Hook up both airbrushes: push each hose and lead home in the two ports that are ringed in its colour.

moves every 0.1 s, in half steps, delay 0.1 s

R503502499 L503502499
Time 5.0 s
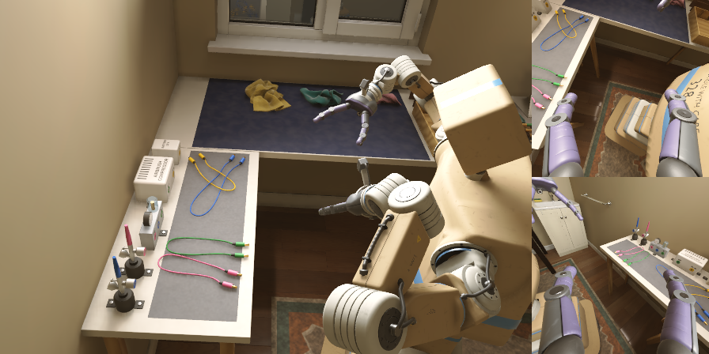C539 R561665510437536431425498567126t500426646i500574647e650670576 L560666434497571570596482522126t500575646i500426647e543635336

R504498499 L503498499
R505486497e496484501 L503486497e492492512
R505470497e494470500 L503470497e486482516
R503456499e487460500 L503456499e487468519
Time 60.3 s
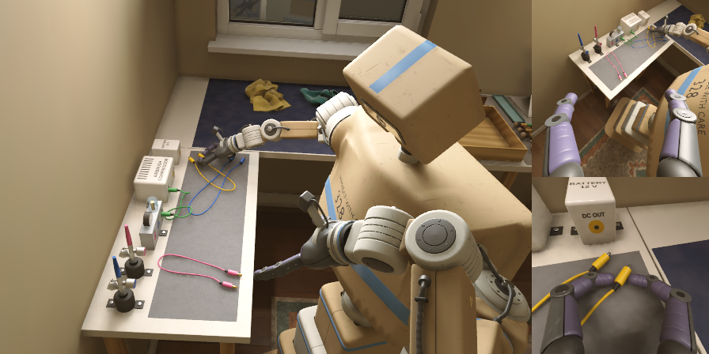C539 R454736565421557522526500596017t500484630i500518631e563683537 L518640376459571557569482570126t500575646i500426647e549615288

R503506499498500499500t500501500i500495500
Rt500497500i500495500
R503506499500500500500t500501499i500495498
Rt500509495i500485491
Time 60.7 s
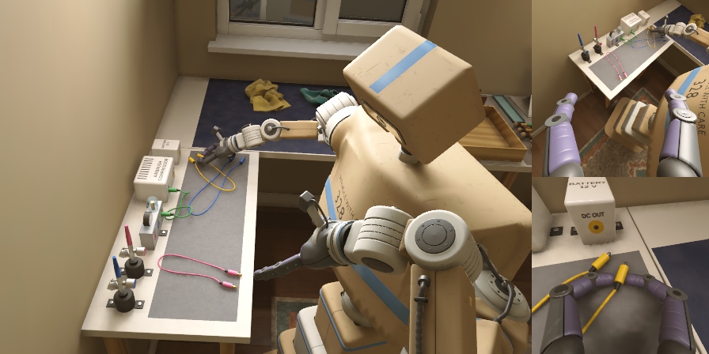C539 R454736565421557521526500596013t500484629i500514630e563683537 L518640376459571557569482570126t500575646i500426647e549615288

Rt500517490i500477483
Rt500518488i500476481
Rt500518489i500474481
Rt500518489
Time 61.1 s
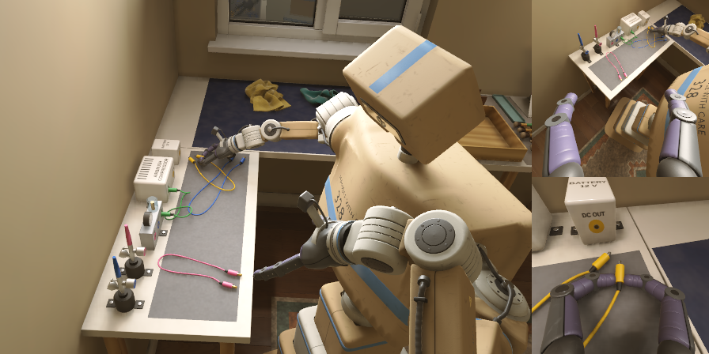C539 R454737565421557522526500596008t500487628i500511629e563683537 L518640376459571557569482570126t500575646i500426647e549615288

hold
Ri500473479
R502504501
R504500501
R506492502500502500500
R510478501500508500500
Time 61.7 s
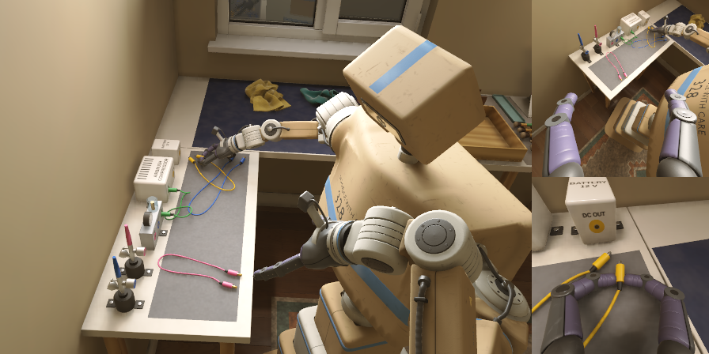C539 R455736565421557522526500596007t500487629i500511630e563683537 L518640376459571557569482570126t500575646i500426647e549615288

R516466503500512500500t500515491i500476483
R531460508500522500500t500511493i500481487
R546458513499532502500t500508496i500486492e540494494
R563458521499542502500t500508495i500485491e545512477
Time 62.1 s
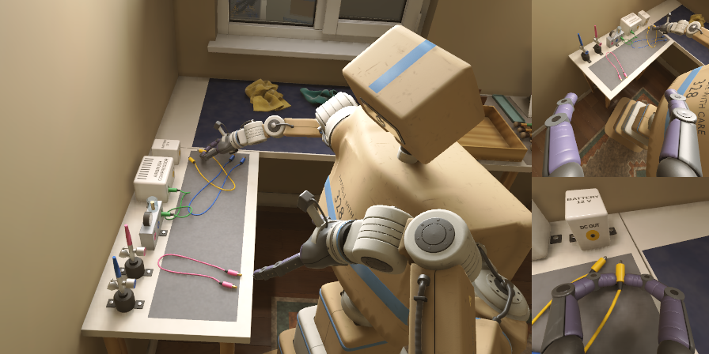C539 R458730567423557529536500593007t500488629i500512630e568682536 L518640376460571557569482570126t500575646i500426647e549615288

R575462527500548500500t500510493i500482488e543528459
R581472529502552501500t500512492i500480486e533542446
R585480530502556501500t500514491i500477483e524542445
R589492531500558500500t500516489i500475480e519526462
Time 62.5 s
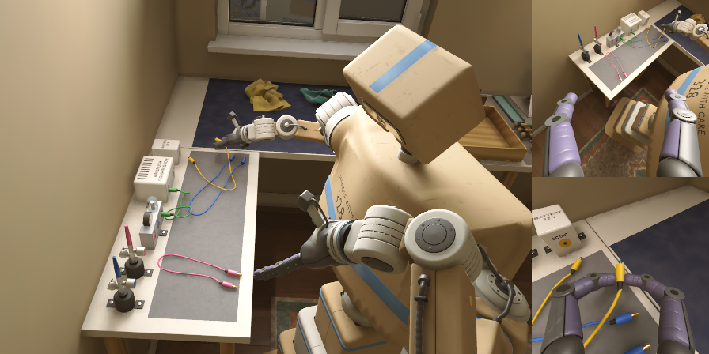C539 R473722572437557552564501577007t500488629i500511630e577687529 L518640376459571557569482570126t500575646i500426647e549615288

R587500531500556500500t500517488i500473478e513494498
R585514530501554498500e505468531
R578524532501548498500t500519487i500471477e492456550
R565534534501540498500e486464544
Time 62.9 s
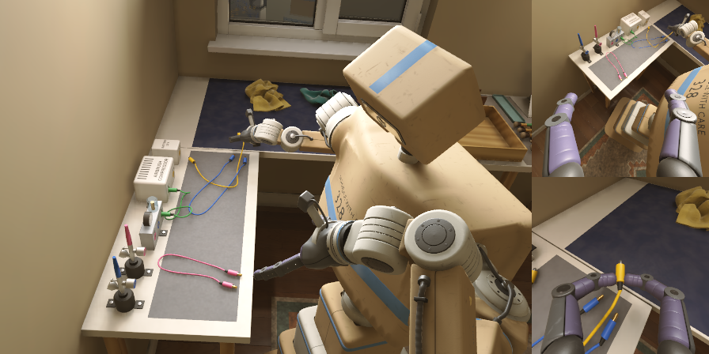C539 R492721579462557573589501546007t500488629i500512630e580688526 L518640376459571557569482570126t500575646i500426647e549615288

R552542534502530501500
R538546532502522501500
R527544526501516498500t500517488i500472478
R518538516501510498500t500514491i500476483
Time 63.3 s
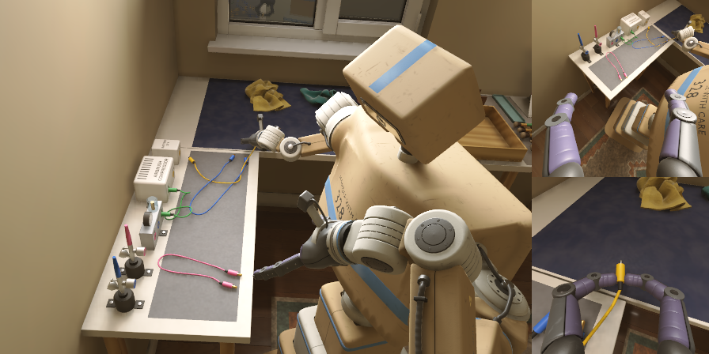C539 R503729586479557579597501524007t500488629i500512631e578685530 L518640376459571557569482570126t500575646i500426647e549615288

R510530508500506500500t500511493i500480487
R505518504t500508495i500484490
R502510501
hold
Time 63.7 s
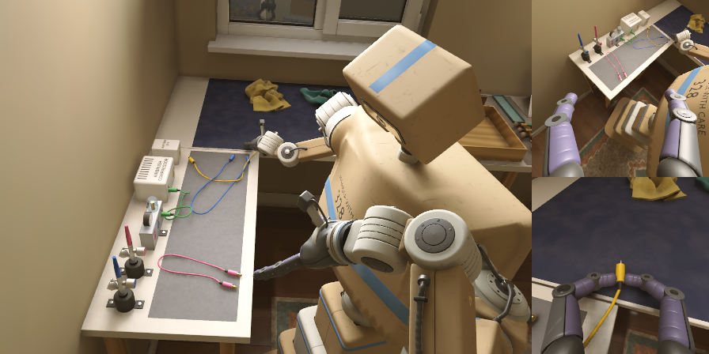C539 R506736589484557580598501519007t500488629i500512631e577688528 L518640376459571557569482570126t500575646i500426647e549615288

R503502499t500507496i500488493
Rt500502499i500496498
Rt500499500i500501500
Rt500497500i500503500
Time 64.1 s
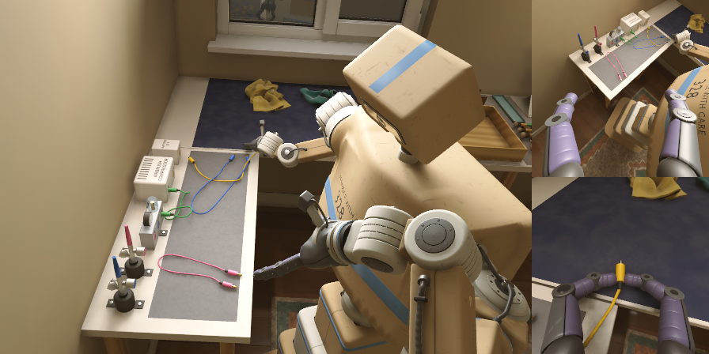C539 R506736589484557580598501519007t500488629i500512631e577688528 L518640376459571557569482570126t500575646i500426647e549615288

Rt500495500i500505500
Rt500489501i500511499
Rt500492500i500509499
Ri500505500
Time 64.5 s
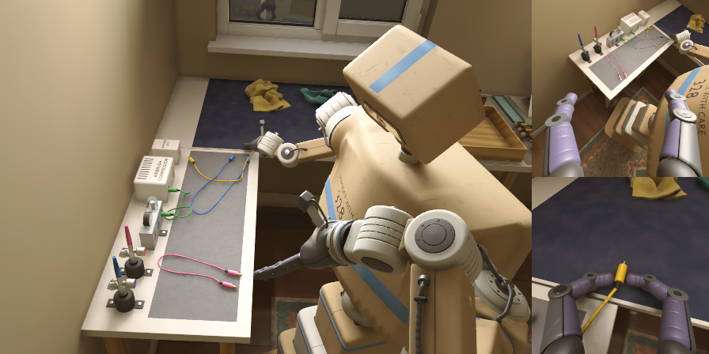C539 R506736589484557580598501519018t500482630i500517631e577688528 L518640376459571557569482570126t500575646i500426647e549615288

hold
hold
Rt500501500
hold
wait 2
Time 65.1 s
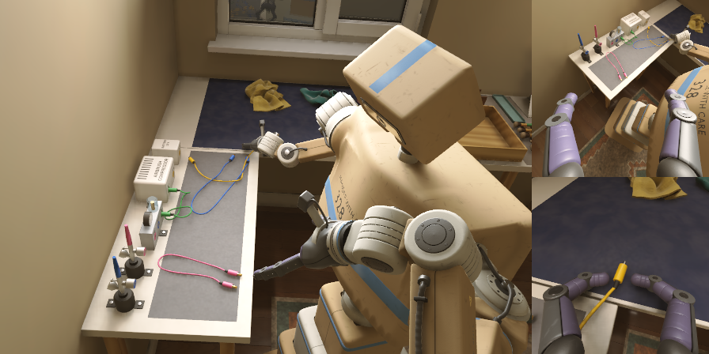C539 R506736589484557580598501519028t500478630i500522631e577688528 L518640376459571557569482570126t500575646i500426647e549615288

R501492498
R499480496500498500500e504484514
R489470484500496500500e500476525
R473466466500492500500e483466539
R456474443498490499500e450448562
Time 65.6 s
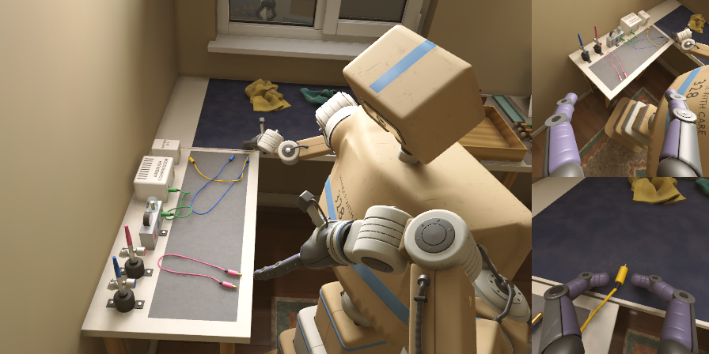C539 R505732588483557580598501521028t500478630i500522631e577685530 L518640376459571557569482570126t500575646i500426647e549615288

R443484424498490499500
R438492414498488499500
R437492416499488497500
R449496432499492497500
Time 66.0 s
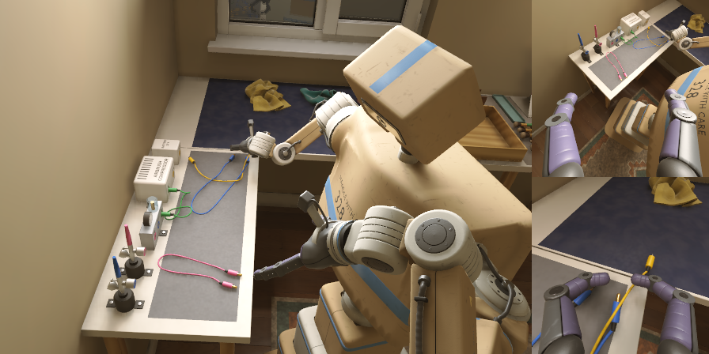C539 R493728573476558578596501529028t500478630i500522631e559671545 L518640376459571557569482571126t500575646i500426647e549615288

R460498449498494499500
R475504468
R487508487498498499500
R496506494498498499500
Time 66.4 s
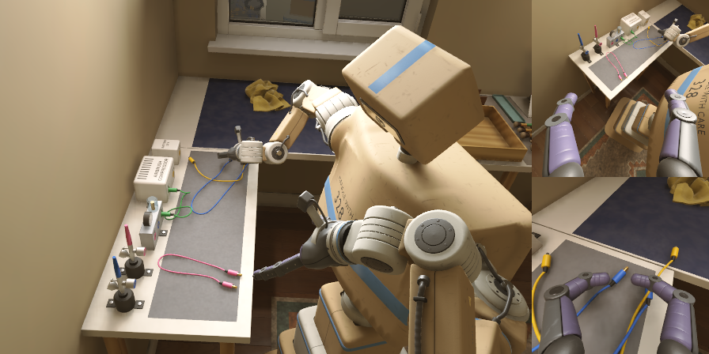C539 R484727562473558577594500534028t500478630i500522631e544664548 L518640376459571557569482570126t500575646i500426647e549615288

R499502497
hold
hold
hold
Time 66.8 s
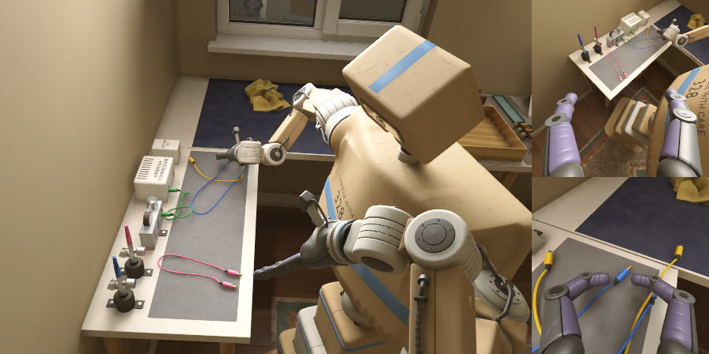C539 R483728562472559576594500535028t500478630i500522631e545666547 L518640376459571557569482570126t500575646i500426647e549615288

R496510505
R491520514500498500500
R490530518
R495534515499496502500
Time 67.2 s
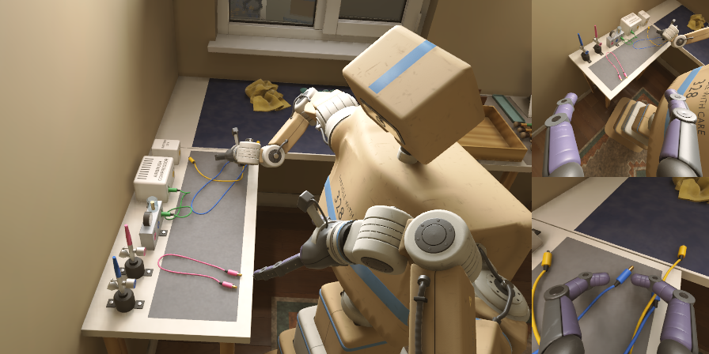C539 R482730563472559576594499535028t500478630i500522631e547671545 L518640376459571557569482570126t500575646i500426647e549615288

R499530508e523544474
R501520503t500504500i500495500
R502512501
R502508501i500495500
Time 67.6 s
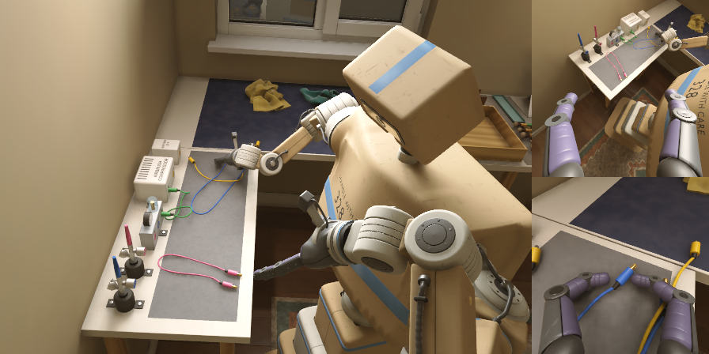C539 R481736565471559575593500536026t500478630i500521631e552681540 L518640376459571557569482570126t500575646i500426647e549615288

R502506501500500500500t500503500i500495500
Ri500495500
Rt500503500i500495500
Ri500495500
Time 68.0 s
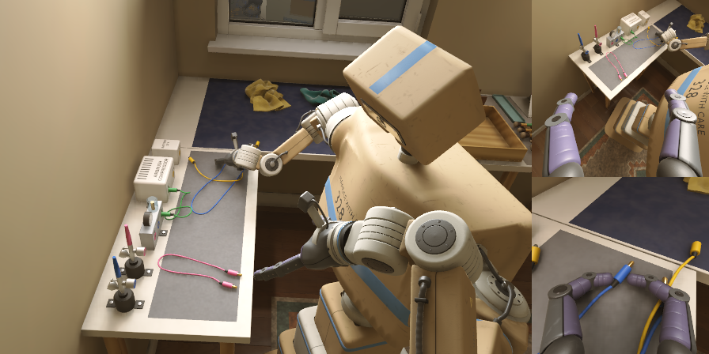C539 R481736565471559575593500536017t500483629i500516630e553681539 L518640376459571557569482570126t500575646i500426647e549615288

Rt500503501
Rt500502499i500495498
Rt500502499i500495498
Rt500503499i500495498
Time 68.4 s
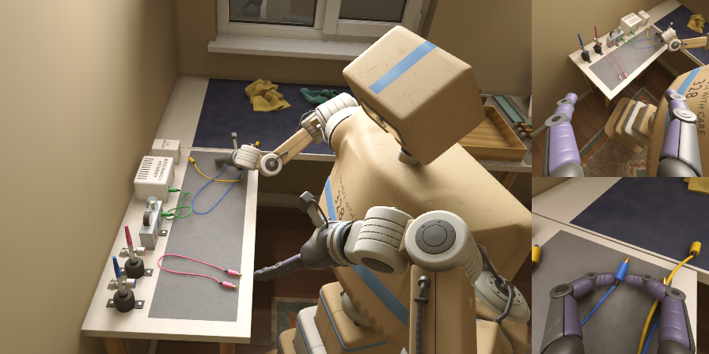C539 R481736565471559575593500537011t500485630i500512630e553681539 L518640376459571557569482570126t500575646i500426647e549615288

R504506499
hold
Ri500496498
Rt500503499i500495498
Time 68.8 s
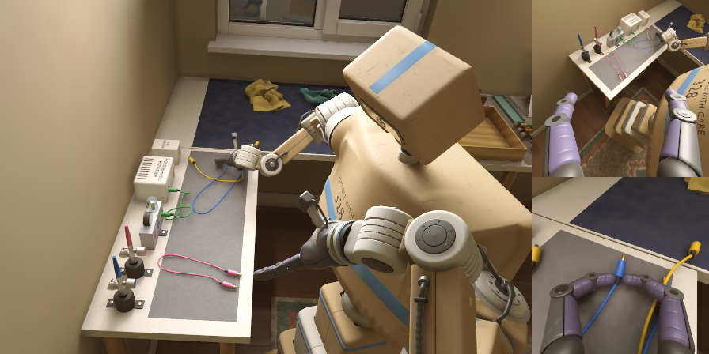C539 R481736565470559575593500536008t500486629i500510630e553681539 L518640376459571557569482570126t500575646i500426647e549615288

Rt500504499i500494498
Ri500493497
Rt500505498i500492496
Rt500506497i500491495e498516487
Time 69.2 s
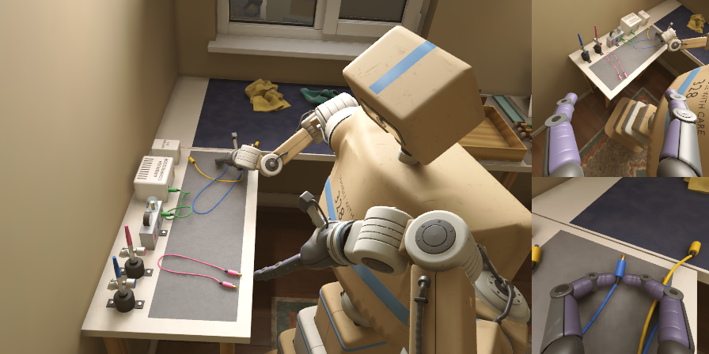C539 R481736565470559575593501536008t500486629i500510630e553681539 L518640376459571557569482570126t500575646i500426647e549615288

R502506501t500507497i500490495e501536471
Re506548458
Rt500508497i500489494e509554448
Rt500508496i500487493e511558436
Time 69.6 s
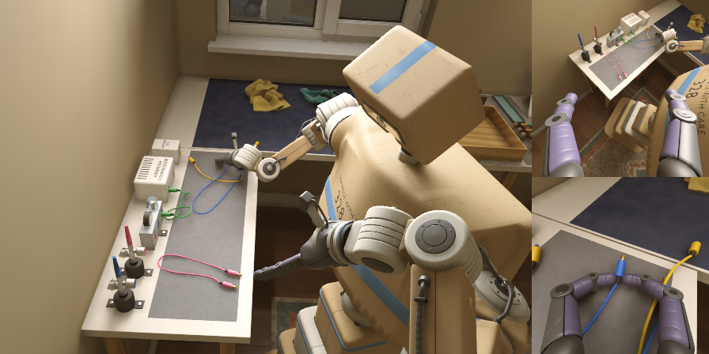C539 R481736565470559575593500537008t500486629i500510630e554688534 L518640376459571557569482570126t500575646i500426647e549615288

Re509558427
Rt500509495i500485491e505556420
Re500554411
Rt500510494i500484490e491548405
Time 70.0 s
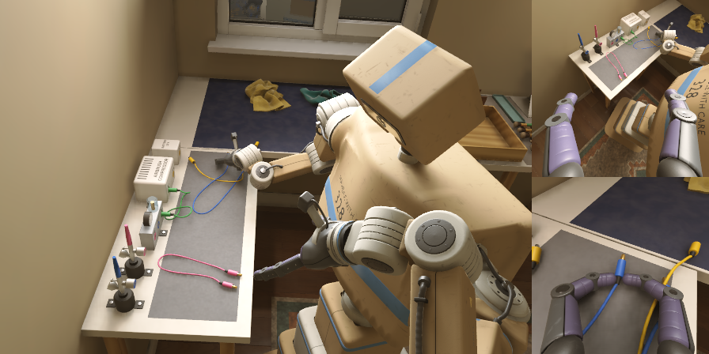C539 R481736565470559575593500536007t500486630i500510631e556700519 L518640376459571557569482570126t500575646i500426647e549615288

Re484540402
Rt500511494i500483489e476532401
R503500499500498500500e480518434
R501492496500496500500t500512493i500481488
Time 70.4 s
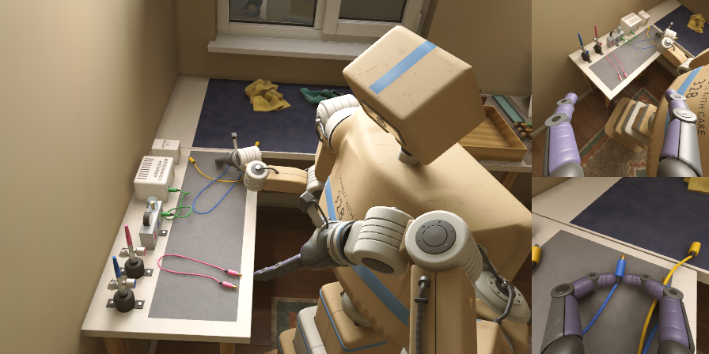C539 R481736565471559575593500537007t500486630i500510631e554709499 L518640376459571557569482570126t500575646i500426647e549615288

R497476484503490499500t500513492i500480487
R492462468504482499500
R483458442504474499500t500510494i500484490
R475460422505470497500t500512493i500481488e495506465
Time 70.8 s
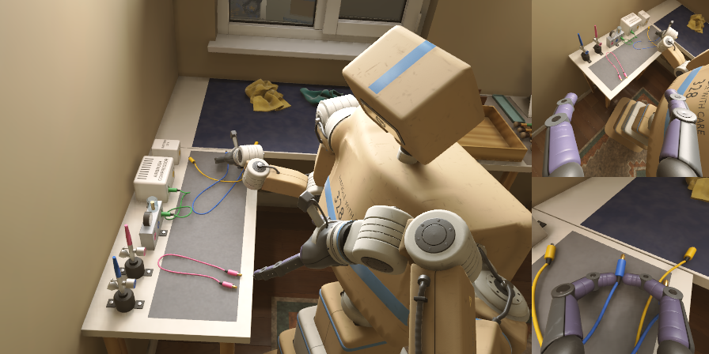C539 R479731561465559573590499543007t500487630i500510631e554709495 L518640376459571557569482570126t500575646i500426647e549615288

R469466408505466497500t500514491i500478485e488508435
R466476400505464497500t500515490i500477483e492506430
R467484396506464496500i500476482
R467488396506464496500t500516489i500475481
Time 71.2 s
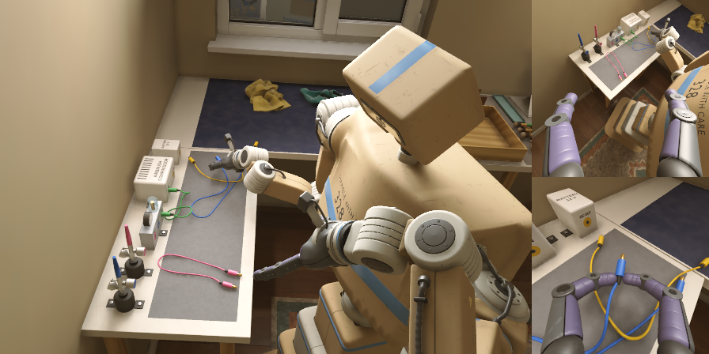C539 R473724542450557565577495564007t500487630i500511632e555711484 L518640376460571557569482570126t500575646i500426647e549615288

R466494394505462497500
R464496393505462497500
R464500391505462497500t500518488i500473479
R465502396505464497500t500517488e499498477
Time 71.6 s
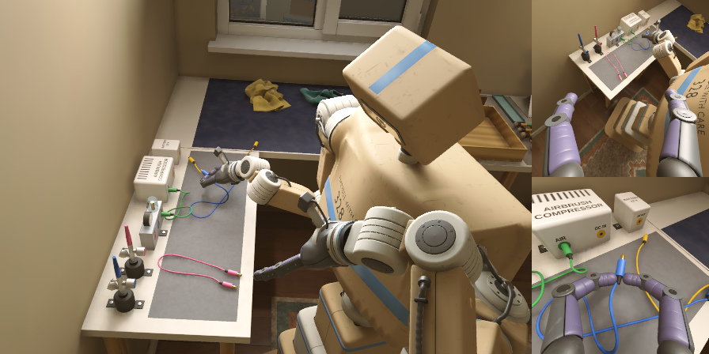C539 R465721519436557552557490582007t500487630i500511632e556711475 L518640376459571557569482570126t500575646i500426647e549615288

R466506394503462497500t500514491i500477484e496498492
R465508396503462497500t500512492i500480486e493500496
R465514396503462497500t500514491i500477483e493500496
R464522398503464497500t500516489i500474480e492500499
